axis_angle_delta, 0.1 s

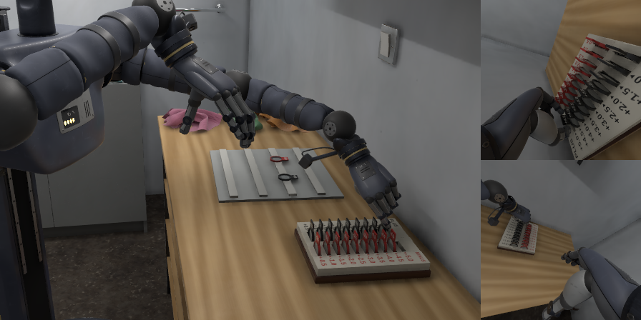R 495 -119 314, 0 0 -100, 100 0 0, 96, tips 15 -12 123, 21 106 124, 4 106 125, -13 107 122, -28 104 102. L 788 132 71, 46 19 -87, -42 91 -2, 14, tips 16 -26 124, 15 -66 126, 7 -44 67, -10 -41 60, -22 -40 54. Base. Camera 803 -914 627, -29 87 -39, 95 32 3

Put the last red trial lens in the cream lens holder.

right position: 0.0 0.0 0.0
left position: 0.0 0.0 0.0; gripper: 1.7; thumb: 0.0 0.1 0.0; index: 0.0 -0.4 0.0; middle: 0.0 0.2 0.4; ring: 0.0 0.0 0.3; little: 0.0 0.0 0.2
base: 0.0 0.0 0.0
